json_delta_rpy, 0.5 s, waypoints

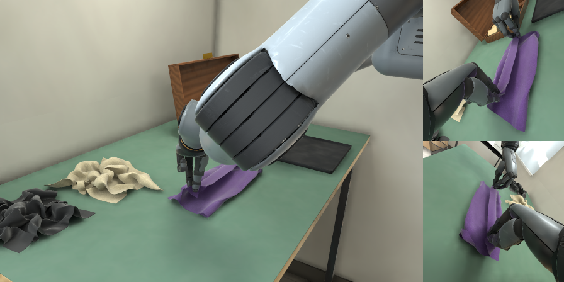R 467 -143 832, 0 1 -100, 28 96 1, 0, tips 16 39 123, 23 47 124, 6 48 124, -14 43 56. L 470 91 832, 3 -4 -100, -70 71 -5, 0, tips 16 -38 125, 24 -51 125, 6 -50 126, -14 -43 56. Base. Camera 42 745 1224, 48 -81 -34, -85 -52 4

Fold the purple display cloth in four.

{"right": {"position": {"x": 0.0, "y": -0.1, "z": 0.0}, "thumb": {"thumb_x": 4.2, "thumb_y": 25.8, "thumb_z": -12.0}, "index": {"index_x": -1.0, "index_y": -13.4, "index_z": -6.1}, "middle": {"middle_x": 0.0, "middle_y": -12.1, "middle_z": -7.3}, "ring": {"ring_x": 0.1, "ring_y": 0.0, "ring_z": -0.1}}, "left": {"position": {"x": 0.0, "y": 0.2, "z": 0.0}, "thumb": {"thumb_x": 5.1, "thumb_y": -34.5, "thumb_z": -15.8}, "index": {"index_x": -1.9, "index_y": 16.9, "index_z": -7.5}, "middle": {"middle_x": 0.0, "middle_y": 16.1, "middle_z": -9.6}, "ring": {"ring_x": 0.2, "ring_y": 0.7, "ring_z": 0.7}}}
